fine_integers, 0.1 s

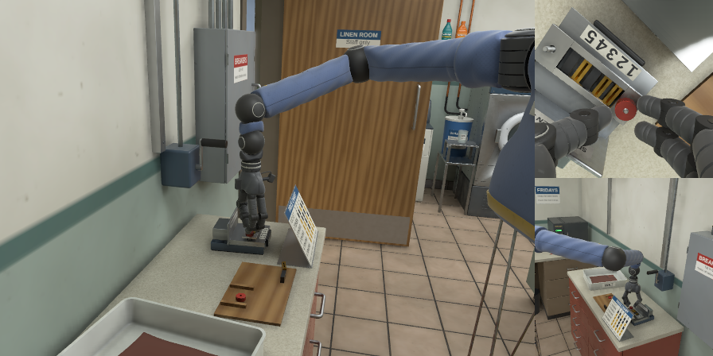R 700 -507 98, 0 1 -100, -47 88 0, 24, tips 0 -24 176, 15 23 178, -15 23 178. Camera 676 745 650, -2 -95 -30, -100 1 3
70001,-50727,9839,-7610,30417,81,2407,0,-2381,17645,1517,2293,17797,-1517,2259,17812

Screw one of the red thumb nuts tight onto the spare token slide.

70143,-50621,9857,-13996,28009,22,2387,0,-2392,17643,1517,2222,17786,-1517,2269,17806
